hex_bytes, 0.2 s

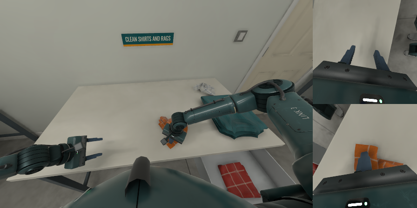R 84 566 293, -6 100 7, -86 -9 50, 0. L -270 481 221, 42 75 52, 10 53 -84, 56. Base. Head -7 43. Camera 1381, 0 68 73, 100 0 0

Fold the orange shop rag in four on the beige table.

8767E97FC80280D7B5FFF8008008008008008007DB800800800800800
